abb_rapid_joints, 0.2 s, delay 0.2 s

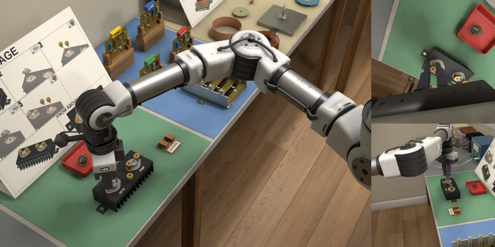R joints 9 97 -91 88 -83 89 -157, 702 324 78, 0 0 -100, 83 -56 0, 15. Torso joints 602. Base. Camera 78 721 984, 49 -51 -71, -72 -70 1
MoveAbsJ [9.2,96.9,-91.1,88.3,-83.1,89.1,-156.8], vmax, fine, tool0;
g_MoveTo 14.7;
Set_torso [602.1];
Set_base [0.0,0.0,0.0];

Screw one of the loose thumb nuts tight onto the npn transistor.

MoveAbsJ [9.1,96.6,-91.4,88.1,-83.3,88.9,-156.8], vmax, fine, tool0;
g_MoveTo 0.0;
